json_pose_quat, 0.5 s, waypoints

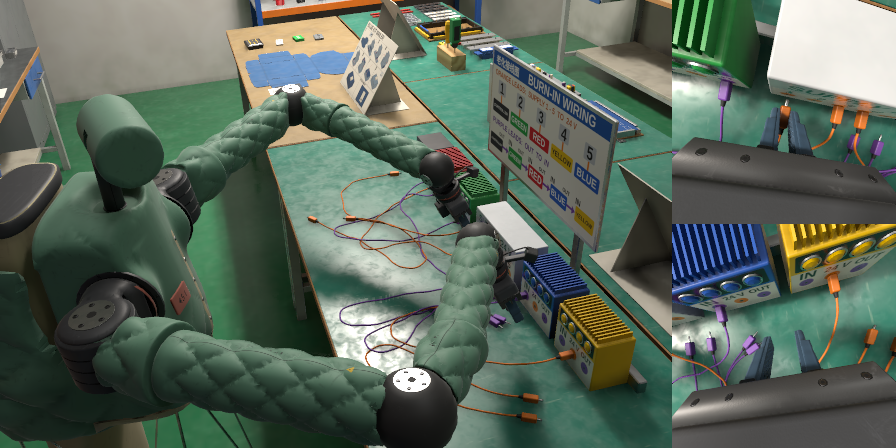R 841 25 101, 42 8 -91, 19 -98 1, 31. L 809 407 76, 41 10 -91, 22 -98 0, 13. Camera 517 -1076 1024, -3 85 -52, 100 -1 -7
{"right": {"position": [0.841, 0.025, 0.101], "rotation": [0.018, -0.972, -0.095, -0.215], "gripper": 0.031}, "left": {"position": [0.809, 0.407, 0.076], "rotation": [0.026, -0.971, -0.107, -0.213], "gripper": 0.013}}

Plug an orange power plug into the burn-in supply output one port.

{"left": {"position": [0.811, 0.406, 0.076], "rotation": [0.025, -0.971, -0.106, -0.214], "gripper": 0.000}}
